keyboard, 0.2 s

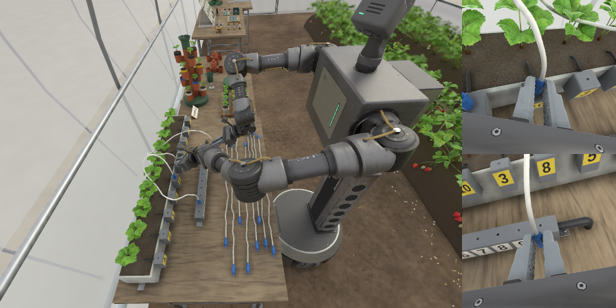R -119 792 775, -82 58 0, -1 0 100, 12. L -282 761 633, -74 58 33, 41 0 91, 12. Base. Camera 884, -3 75 66, 100 4 0

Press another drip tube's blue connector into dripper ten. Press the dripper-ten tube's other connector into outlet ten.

R> x12 L> x12
